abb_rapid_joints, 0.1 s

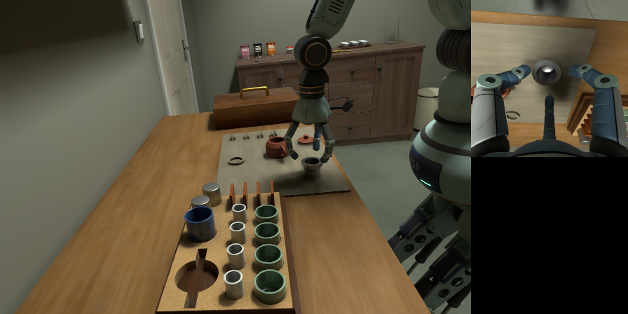R joints -1 16 129 0 25 -60, 351 10 77, 1 1 -100, 48 88 1, 69, tips 0 -43 146, 37 21 147, -37 21 147. Torso joints 255. Base. Camera 520 782 437, 3 -91 -41, -99 1 -11
MoveAbsJ [-1.4,16.1,129.0,0.3,25.2,-60.0], vmax, fine, tool0;
g_MoveTo 69.3;
Set_thumb [0.0,-43.0,146.5];
Set_index [36.7,21.4,146.8];
Set_middle [-37.0,21.2,146.7];
Set_torso [255.3];
Set_base [0.0,0.0,0.0];

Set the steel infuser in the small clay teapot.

MoveAbsJ [-0.9,16.4,129.2,-0.2,25.1,-59.5], vmax, fine, tool0;
g_MoveTo 69.8;
Set_thumb [0.0,-43.2,146.5];
Set_index [36.9,21.7,146.9];
Set_middle [-37.0,21.1,146.8];
Set_base [-0.1,0.0,0.0];
